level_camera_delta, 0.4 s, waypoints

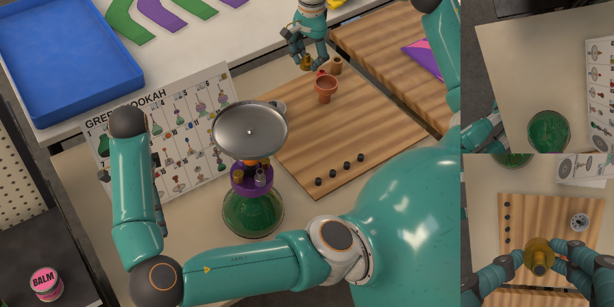R 141 880 1028, 0 100 0, -62 0 78, 25, tips 0 -21 145, 12 21 147, -12 20 146. L -227 959 691, 0 100 0, -31 0 95, 126, tips 0 102 126, 12 -100 130, -12 -103 128. Base. Camera 1231, -4 76 65, 100 5 0

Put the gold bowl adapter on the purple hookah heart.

R423460393500449500485t500509497i500492497m500493498 L500500500500500500500t500500500i500499499m500500500 B500500500
